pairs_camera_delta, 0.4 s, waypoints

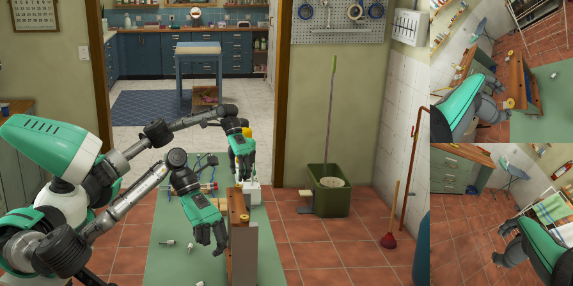R -13 246 1099, 1 93 37, 65 28 -71, 44, tips 15 17 124, 24 76 125, 7 76 125, -10 40 66, -21 39 60. L 80 106 1549, 1 93 36, -47 -32 83, 44, tips 15 -17 125, 24 -76 125, 6 -77 126, -10 -41 62, -21 -39 57. Base. Camera 984, -1 -93 -37

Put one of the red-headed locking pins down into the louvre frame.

R: position x=+0 y=+0 z=+0 rotation rx=+0.0 ry=+0.1 rz=+0.1 thumb thumb_x=+0 thumb_y=+0 thumb_z=+0 index index_x=+0 index_y=+0 index_z=+0 middle middle_x=+0 middle_y=+0 middle_z=+0 ring ring_x=+0 ring_y=+0 ring_z=+0 little little_x=+0 little_y=+0 little_z=+0 | L: position x=-1 y=-32 z=-13 rotation rx=+0.1 ry=-0.1 rz=+0.0 grip=+1 thumb thumb_x=+0 thumb_y=+1 thumb_z=+0 index index_x=+0 index_y=+0 index_z=+0 middle middle_x=+0 middle_y=+0 middle_z=+0 ring ring_x=+0 ring_y=+0 ring_z=+2 little little_x=+0 little_y=+0 little_z=+2 | base forward=+0 left=+0 turn_left=+0.0
